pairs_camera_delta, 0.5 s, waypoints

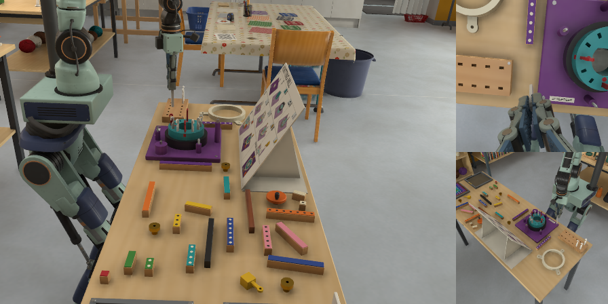R -199 -240 1564, -5 88 47, 35 45 -82, 4. Base. Camera 686, 4 -89 -46

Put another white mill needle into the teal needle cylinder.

position x=+17 y=+42 z=-92 rotation rx=-2.1 ry=+37.2 rz=+19.0 grip=-4 | base forward=+0 left=+0 turn_left=+0.0
